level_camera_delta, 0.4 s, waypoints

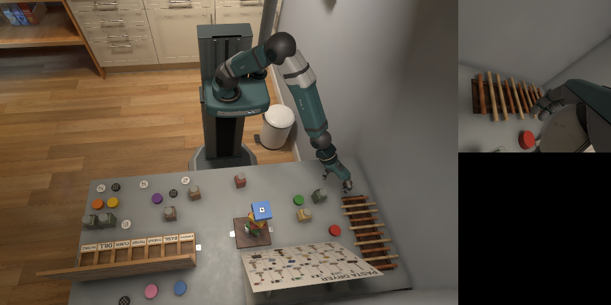R 472 938 417, 6 99 -14, 76 -14 -63, 68, tips 15 5 124, 21 88 126, 4 88 125. Base. Camera 1115, 3 86 51, 100 -3 0

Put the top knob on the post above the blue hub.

R623577559508477513499t500500500i500500500m500501500 B500500500
